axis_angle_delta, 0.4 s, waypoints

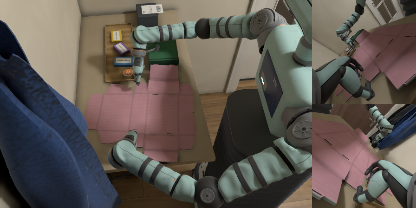R 531 -268 889, 2 9 -100, 19 98 9, 22, tips 13 15 91, 14 63 91, 5 36 63. L 544 72 904, -2 -14 -99, 5 99 -14, 22, tips 14 -15 90, 14 -63 91, 5 -37 62. Base. Camera 457 596 1881, 0 -59 -80, -100 1 -1

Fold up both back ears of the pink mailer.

right position: -0.1 0.3 -2.7; rotation: -0.79 -0.56 -0.26 0.4; gripper: 2.2; thumb: 0.0 0.0 -0.1; index: 0.0 0.0 0.0; middle: 0.0 0.0 0.0
left position: 0.3 0.3 -0.9; rotation: 0.38 -0.82 0.44 0.6; gripper: 2.2; thumb: 0.0 0.0 0.0; index: 0.0 0.0 0.0; middle: 0.0 0.0 0.0
base: 0.0 0.0 0.0
